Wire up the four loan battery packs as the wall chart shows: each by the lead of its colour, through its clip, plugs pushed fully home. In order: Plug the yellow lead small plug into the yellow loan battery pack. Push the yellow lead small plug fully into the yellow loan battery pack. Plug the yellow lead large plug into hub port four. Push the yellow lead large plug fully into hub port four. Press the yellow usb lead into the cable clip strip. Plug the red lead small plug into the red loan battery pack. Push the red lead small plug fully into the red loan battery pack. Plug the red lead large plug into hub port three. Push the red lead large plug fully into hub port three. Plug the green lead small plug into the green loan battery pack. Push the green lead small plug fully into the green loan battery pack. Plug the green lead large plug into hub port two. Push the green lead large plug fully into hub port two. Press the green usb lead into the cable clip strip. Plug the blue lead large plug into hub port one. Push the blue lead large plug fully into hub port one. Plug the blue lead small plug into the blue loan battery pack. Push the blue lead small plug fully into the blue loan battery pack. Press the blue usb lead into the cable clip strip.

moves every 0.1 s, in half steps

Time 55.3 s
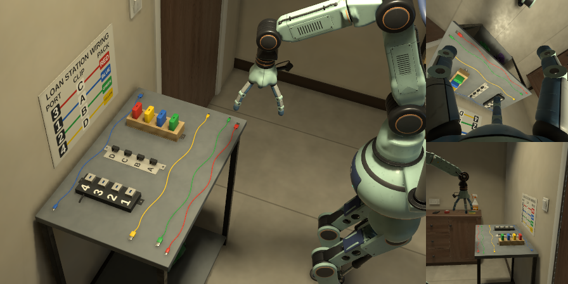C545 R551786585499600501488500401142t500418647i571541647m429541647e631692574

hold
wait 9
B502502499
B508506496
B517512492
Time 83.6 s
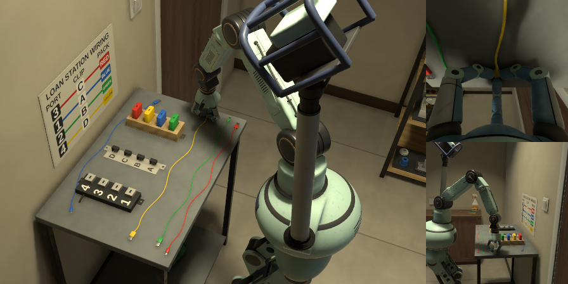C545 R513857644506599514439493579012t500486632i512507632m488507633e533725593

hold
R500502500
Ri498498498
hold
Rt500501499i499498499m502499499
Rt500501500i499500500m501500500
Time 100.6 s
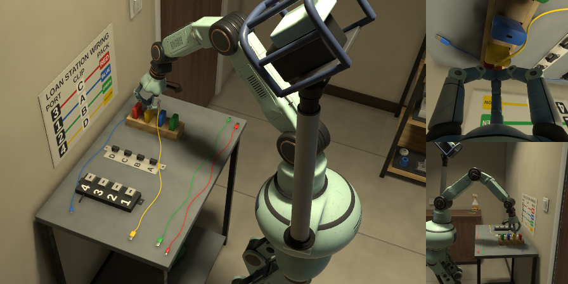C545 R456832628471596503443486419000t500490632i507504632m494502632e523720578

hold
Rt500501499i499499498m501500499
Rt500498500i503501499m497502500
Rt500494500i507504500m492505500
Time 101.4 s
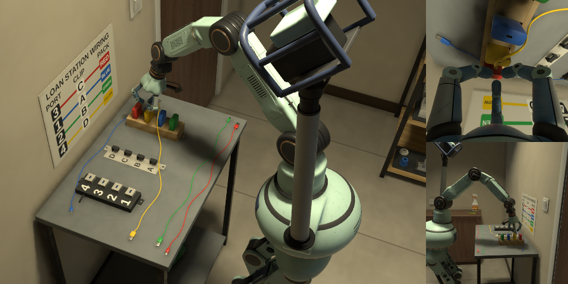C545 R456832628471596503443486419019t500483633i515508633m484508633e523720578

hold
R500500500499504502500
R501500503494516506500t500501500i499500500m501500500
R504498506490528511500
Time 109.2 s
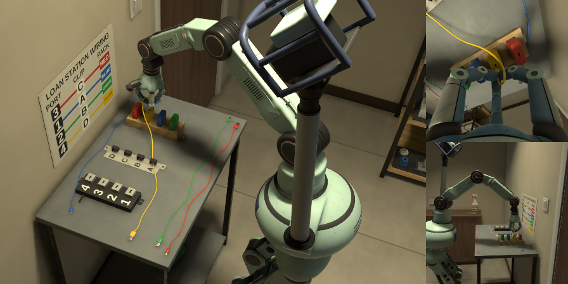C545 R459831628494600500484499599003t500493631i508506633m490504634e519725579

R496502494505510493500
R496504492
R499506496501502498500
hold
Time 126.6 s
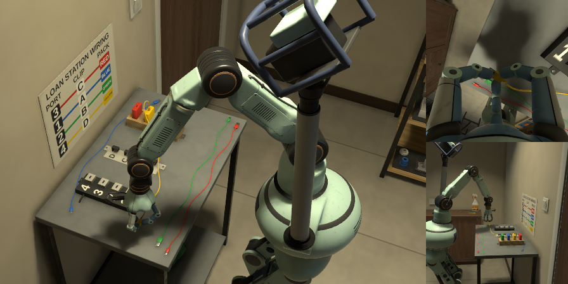C545 R461840502495599489532512594015t500484631i514506632m486506632e516710524

R567384513512468496500
R565384515513468494500
R557382518513470494500
R536378525510476495500
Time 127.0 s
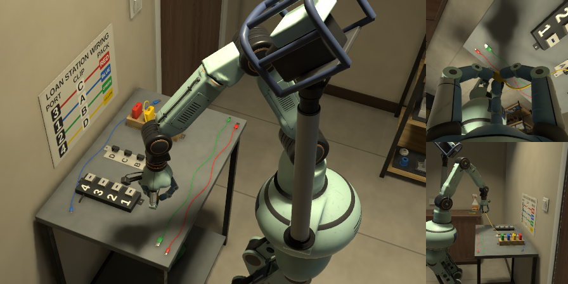C545 R475815506498600497510503599015t500484631i514506632m486506632e538695527

R513380528506484496500
R495400526
R486426521
R490460511
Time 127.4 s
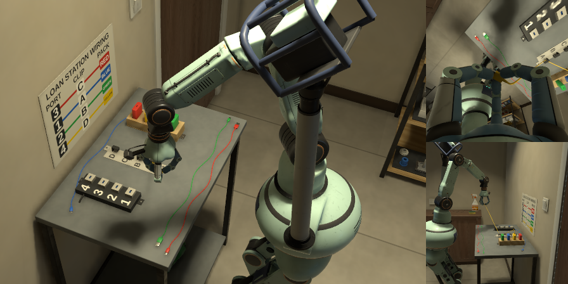C545 R476795511499600500504501600015t500484631i514506632m486507632e549690531

hold
R500498500
hold
R502500501502498501500
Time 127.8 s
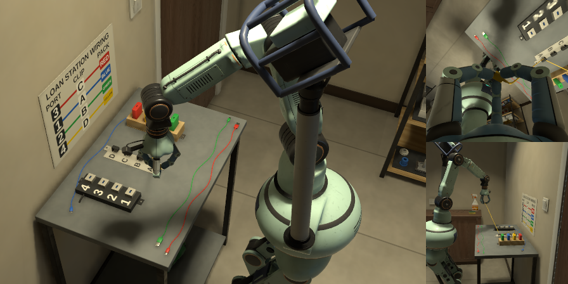C545 R475792512500600500503500600015t500484631i514507633m486507632e550690531

R515506505500490500500
R532512511500480500500
R549520517500470500500
R560524522500462500500
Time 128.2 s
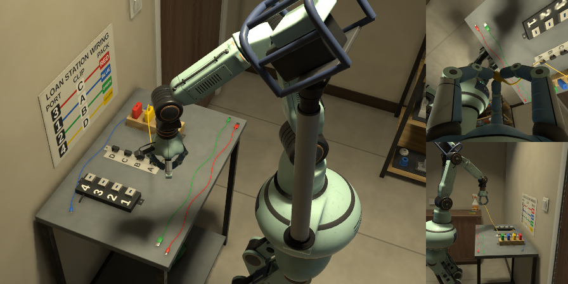C545 R483795515500600500485500599015t500484631i514506632m486506632e554689533

R567524526500458500500
R566522528500460500500
R568520529501460498500
R566516528501464498500
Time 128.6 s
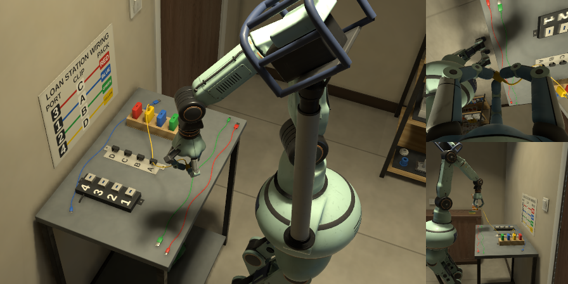C545 R498800521500600500456500590015t500484631i514506632m486506632e565687535

R557512525500470500500
R541508517500478500500
R519512511501486498500
R501516509
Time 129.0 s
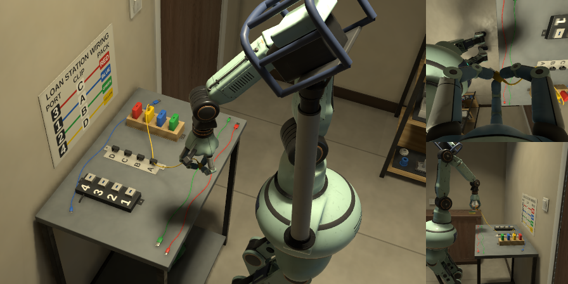C545 R506803524500600500444500583015t500484631i514506632m486506632e572686537

R493518508
R493516508
R495516509
R495516509
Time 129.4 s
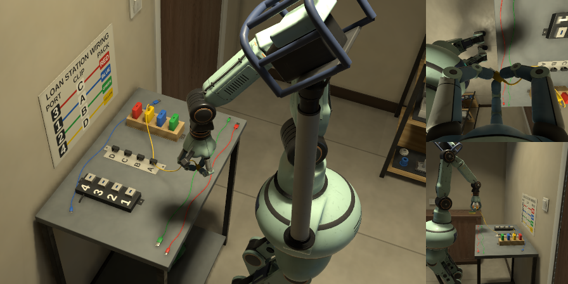C545 R504806526500600500444500583015t500484631i514506632m486506632e568686536

R495516509
R495516507
R497510503
R499504502
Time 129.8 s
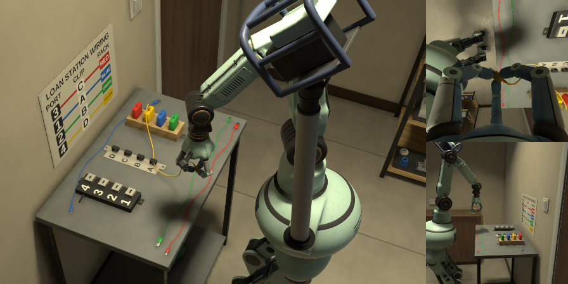C545 R503809527500600500444500583015t500484631i514506632m486506632e565687536

hold
hold
R504510489503500503500
R507520479505500504500
R509522476505500504500
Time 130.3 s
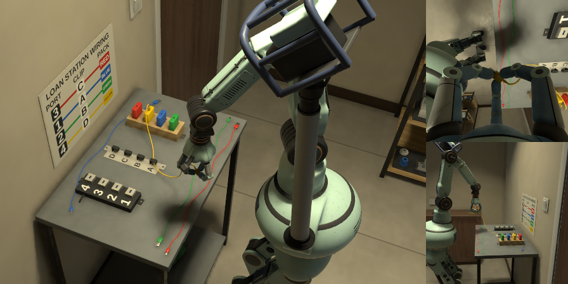C545 R504811525499600502444497583015t500484631i514506632m486506632e564687535

R508522477507500505500
R508524477507500505500
R508524477505500504500
R508524477505500504500
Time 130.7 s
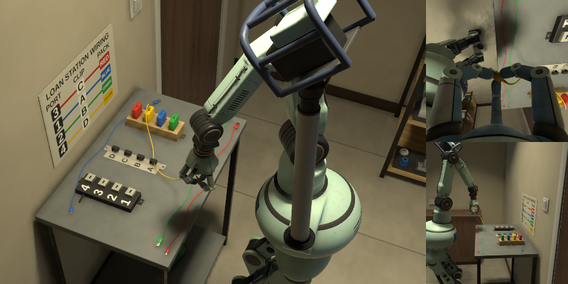C545 R506816521496600507444492582015t500484631i514506632m486506632e560687534

R508522477505500504500
R509522476507500505500
R508522477505500504500
R505514487503500503500
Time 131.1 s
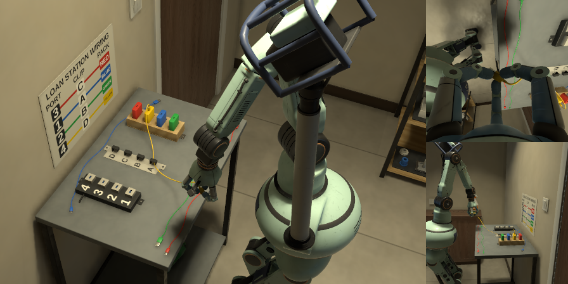C545 R507821516493599511444486582015t500484631i514506632m486506632e556688531

hold
hold
hold
R500504494
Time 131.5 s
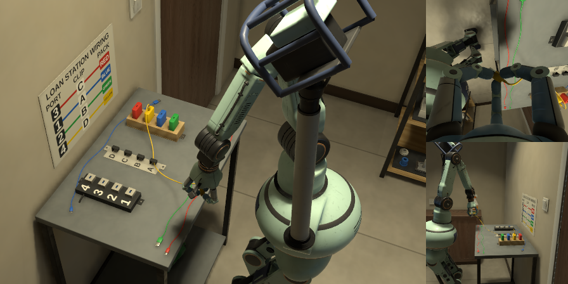C545 R508822515492599512444486582015t500484631i514506632m486506632e556688531

R502508488
R504508489
R504508489
R504508489
